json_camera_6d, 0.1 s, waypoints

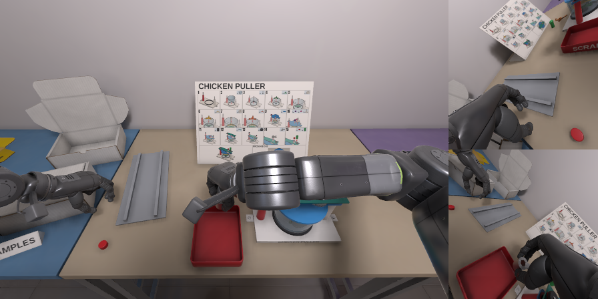R -7 120 447, -3 72 69, -46 -62 63, 18, tips 15 30 124, 24 64 125, 6 63 125, -10 42 56, -22 42 51. L -353 153 542, 3 72 69, -57 58 -58, 31, tips 15 -24 124, 23 -70 125, 6 -70 125, -10 -40 66, -22 -39 60. Base. Camera 547, 0 -75 -66
{"right": {"position": [-0.007, 0.120, 0.447], "rotation": [-0.885, 0.305, -0.351, -0.464, -0.624, 0.628], "gripper": 0.018, "thumb": [0.015, 0.030, 0.124], "index": [0.024, 0.064, 0.125], "middle": [0.006, 0.063, 0.125], "ring": [-0.010, 0.042, 0.056], "little": [-0.022, 0.042, 0.051]}, "left": {"position": [-0.353, 0.153, 0.542], "rotation": [0.820, 0.378, -0.429, -0.571, 0.579, -0.582], "gripper": 0.031, "thumb": [0.015, -0.024, 0.124], "index": [0.023, -0.070, 0.125], "middle": [0.006, -0.070, 0.125], "ring": [-0.010, -0.040, 0.066], "little": [-0.022, -0.039, 0.060]}, "base": [0.000, 0.000, 0.000]}

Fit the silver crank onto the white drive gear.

{"right": {"position": [0.113, 0.092, 0.449], "rotation": [-0.980, 0.132, -0.146, -0.197, -0.681, 0.705], "gripper": 0.004, "thumb": [0.017, 0.049, 0.118], "index": [0.022, 0.053, 0.122], "middle": [0.006, 0.053, 0.121], "ring": [-0.011, 0.042, 0.056], "little": [-0.021, 0.041, 0.052]}, "left": {"position": [-0.353, 0.153, 0.542], "rotation": [0.820, 0.379, -0.429, -0.571, 0.579, -0.582], "gripper": 0.031, "thumb": [0.015, -0.024, 0.124], "index": [0.023, -0.070, 0.125], "middle": [0.006, -0.070, 0.125], "ring": [-0.010, -0.040, 0.066], "little": [-0.021, -0.039, 0.060]}, "base": [0.000, 0.000, -0.001]}
